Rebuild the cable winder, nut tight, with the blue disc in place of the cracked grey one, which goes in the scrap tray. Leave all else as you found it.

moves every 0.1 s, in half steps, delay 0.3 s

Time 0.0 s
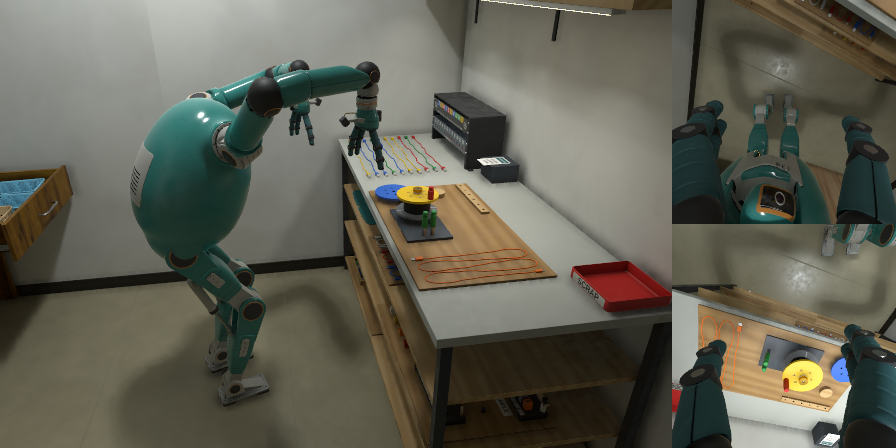C526 R521622601499600500452500588126t500425646i512574647m488574647e457568564 L468634700500600501548501412126t500575645i512426647m488426647e439594766

hold
B501499499
B502496495
B504492489
B505488483
B507483478
B509479474
B511476469
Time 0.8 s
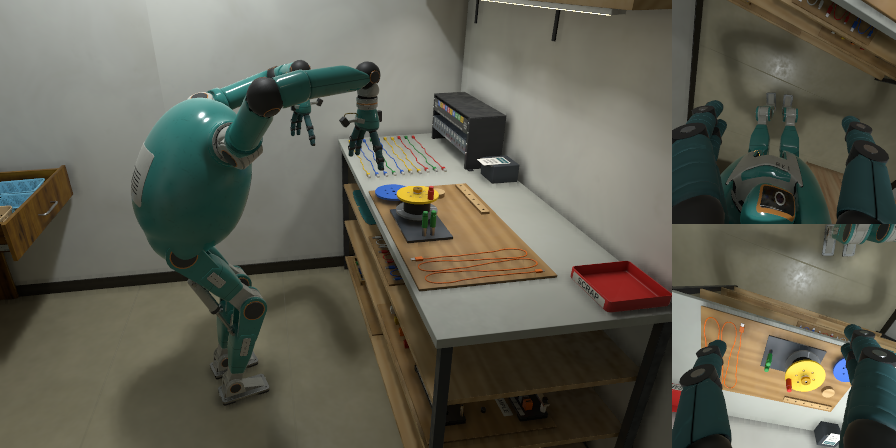C526 R521622599499600500453500588126t500425646i512574647m488574647e457568561 L469634698500600501546500411126t500575645i512426647m488426647e442594765

B512474465
B513470461
B514468458
B515465454
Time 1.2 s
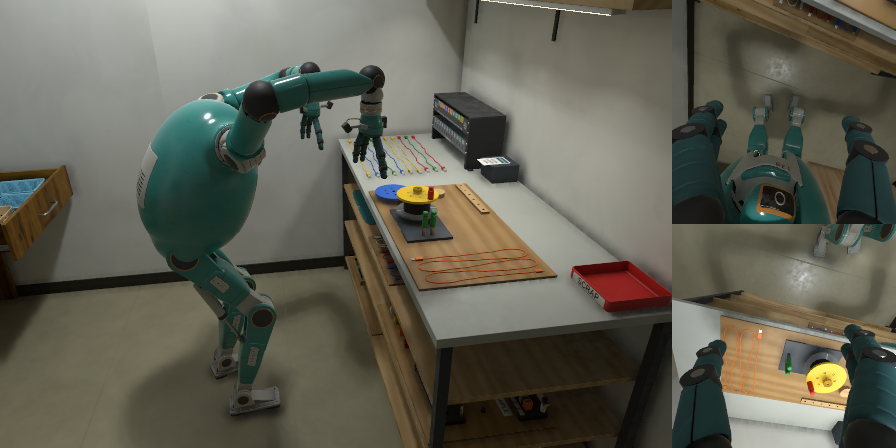C526 R523622582499600500460500592126t500425646i512574647m488574647e456568550 L479634685500600501540501408126t500575645i512426647m488426647e456594754

B515463452
B516462451
B516461449
B516461448
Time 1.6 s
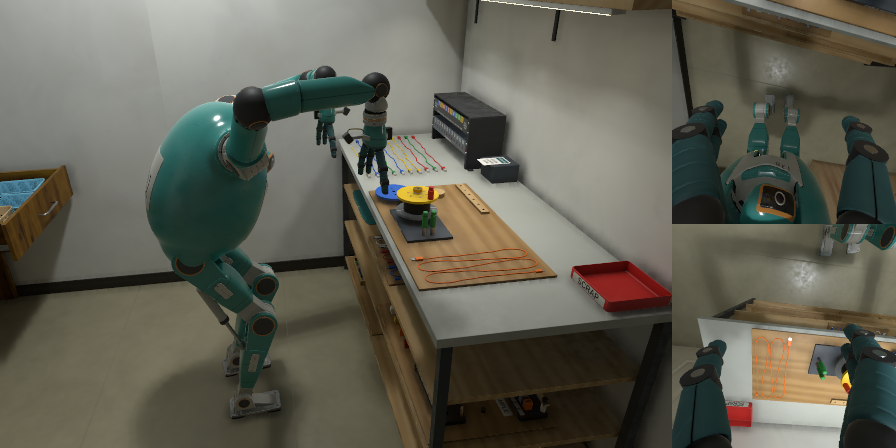C526 R523622556499600500472500596126t500425646i512574647m488574647e452568533 L492634663500600501528501404126t500575645i512426647m488426647e479594735

B516461449
B517461449
B517461450
B516463452
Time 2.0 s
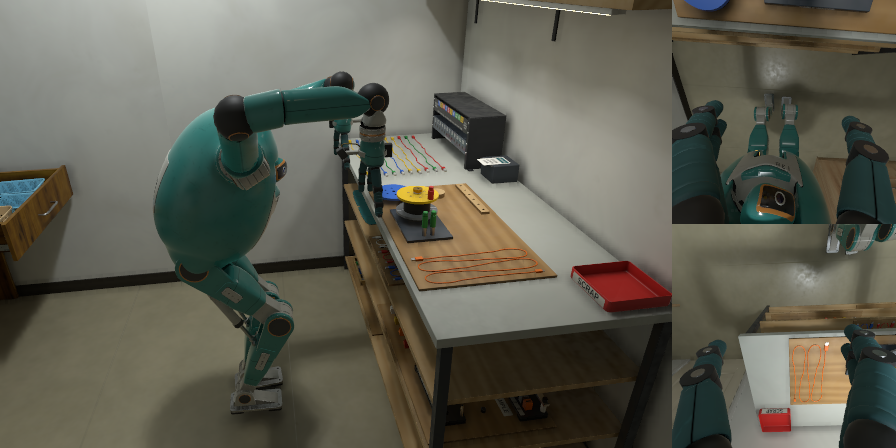C526 R519622524499600500487500599126t500425646i512574647m488574647e445568512 L505634635500600501513501401126t500575645i512426647m488426647e502594707

B515465454
B514467456
B513469460
B512472464
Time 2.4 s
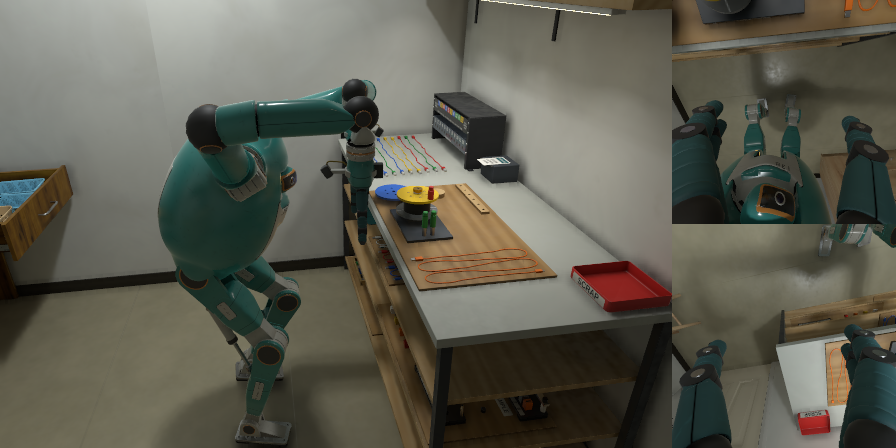C526 R512622497499600500500500600126t500425646i512574647m488574647e436568492 L512635609500600501500501400126t500575645i512426647m488426647e521594677

B510476468
B509479472
B508483477
B506486482
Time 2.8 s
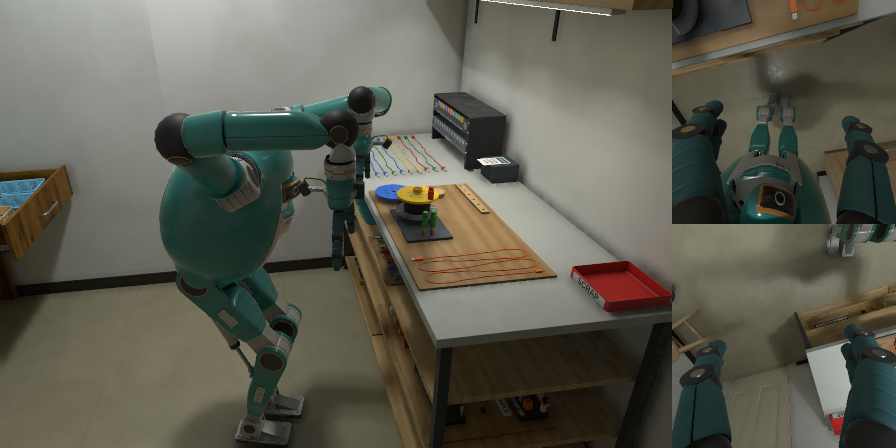C526 R500623469499600500514500599126t500425646i512574647m488574647e426568478 L516634580500600501486501401126t500575645i512426647m488426647e533594651

B504490487
B503495492
hold
hold
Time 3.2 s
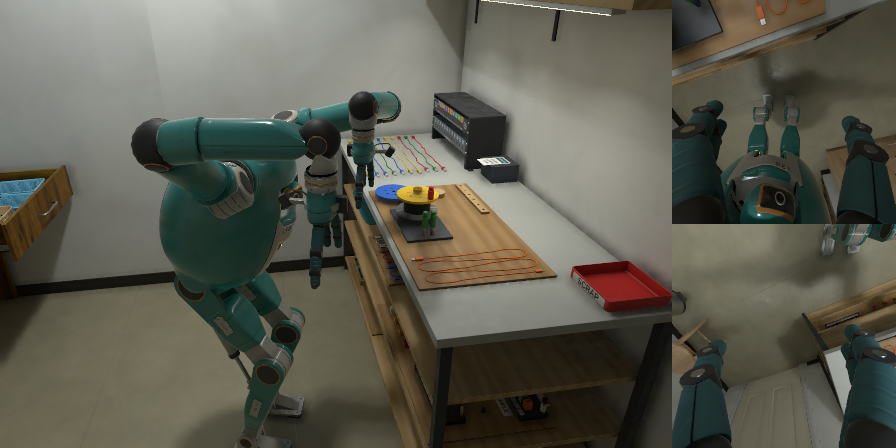C526 R493623457499600500521500598126t500425646i512574647m488574647e419568470 L516634567500600501479501402126t500575645i512426647m488426647e538594635

hold
hold
hold
hold
